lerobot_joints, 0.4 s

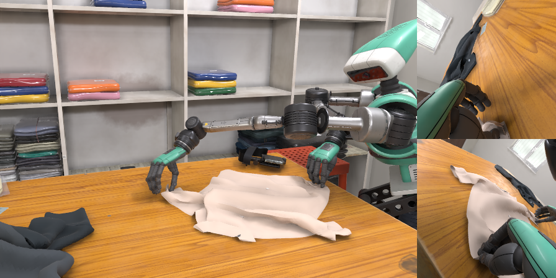R joints 109 -1 -96 119 45 -60 66, 291 242 20, 7 16 -98, 37 91 17, 0, tips 15 44 124, 21 51 126, 4 44 124, -13 47 122, -28 49 109. L joints -64 146 58 37 68 -65 60, 735 518 20, -12 28 -95, -64 -76 -14, 39, tips 16 -18 124, 21 -73 125, 4 -72 125, -13 -71 121, -28 -73 109. Torso joints 109. Camera 172 1434 484, 39 -88 -27, -91 -41 1
{"right_j1.pos": 108.5, "right_j2.pos": -1.0, "right_j3.pos": -95.7, "right_j4.pos": 119.2, "right_j5.pos": 45.0, "right_j6.pos": -59.8, "right_j7.pos": 66.0, "right_grip.pos": 0, "right_thumb_x.pos": 14.5, "right_thumb_y.pos": 43.6, "right_thumb_z.pos": 123.8, "right_index_x.pos": 21.4, "right_index_y.pos": 51.0, "right_index_z.pos": 125.9, "right_middle_x.pos": 4.5, "right_middle_y.pos": 43.6, "right_middle_z.pos": 123.7, "right_ring_x.pos": -12.7, "right_ring_y.pos": 47.1, "right_ring_z.pos": 121.7, "right_little_x.pos": -27.7, "right_little_y.pos": 48.9, "right_little_z.pos": 109.3, "left_j1.pos": -63.8, "left_j2.pos": 146.3, "left_j3.pos": 58.0, "left_j4.pos": 37.4, "left_j5.pos": 68.2, "left_j6.pos": -65.3, "left_j7.pos": 60.4, "left_grip.pos": 41, "left_thumb_x.pos": 15.6, "left_thumb_y.pos": -18.5, "left_thumb_z.pos": 123.7, "left_index_x.pos": 20.7, "left_index_y.pos": -73.3, "left_index_z.pos": 125.5, "left_middle_x.pos": 4.2, "left_middle_y.pos": -72.0, "left_middle_z.pos": 125.3, "left_ring_x.pos": -12.9, "left_ring_y.pos": -71.5, "left_ring_z.pos": 121.5, "left_little_x.pos": -27.6, "left_little_y.pos": -73.0, "left_little_z.pos": 109.1, "t1.pos": 109.1}

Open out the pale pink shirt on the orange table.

{"right_j1.pos": 108.5, "right_j2.pos": -1.1, "right_j3.pos": -95.7, "right_j4.pos": 119.5, "right_j5.pos": 44.9, "right_j6.pos": -60.2, "right_j7.pos": 66.2, "right_grip.pos": 0, "right_thumb_x.pos": 21.1, "right_thumb_y.pos": 84.1, "right_thumb_z.pos": 97.6, "right_index_x.pos": 18.2, "right_index_y.pos": 25.0, "right_index_z.pos": 112.0, "right_middle_x.pos": 5.4, "right_middle_y.pos": 35.1, "right_middle_z.pos": 117.7, "right_ring_x.pos": -12.5, "right_ring_y.pos": 47.3, "right_ring_z.pos": 121.5, "right_little_x.pos": -27.7, "right_little_y.pos": 48.9, "right_little_z.pos": 109.3, "left_j1.pos": -57.7, "left_j2.pos": 141.8, "left_j3.pos": 58.1, "left_j4.pos": 44.0, "left_j5.pos": 68.5, "left_j6.pos": -66.7, "left_j7.pos": 56.2, "left_grip.pos": 55, "left_thumb_x.pos": 15.9, "left_thumb_y.pos": -8.8, "left_thumb_z.pos": 123.8, "left_index_x.pos": 20.8, "left_index_y.pos": -79.5, "left_index_z.pos": 125.2, "left_middle_x.pos": 4.1, "left_middle_y.pos": -79.9, "left_middle_z.pos": 125.3, "left_ring_x.pos": -12.9, "left_ring_y.pos": -80.6, "left_ring_z.pos": 121.5, "left_little_x.pos": -27.5, "left_little_y.pos": -82.0, "left_little_z.pos": 109.0, "t1.pos": 109.0}
